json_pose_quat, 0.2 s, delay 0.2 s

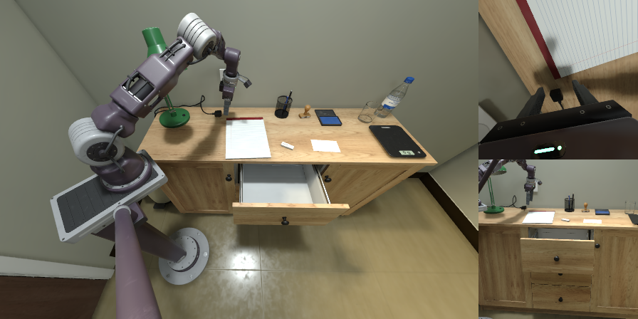R 623 158 892, 0 22 -97, -78 -61 -14, 66. Camera 162 -406 1380, 43 44 -79, 72 -70 0
{"arm": {"position": [0.623, 0.158, 0.892], "rotation": [0.102, -0.895, 0.431, 0.049], "gripper": 0.066}}

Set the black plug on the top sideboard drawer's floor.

{"arm": {"position": [0.630, 0.178, 0.883], "rotation": [0.107, -0.915, 0.385, 0.050]}}
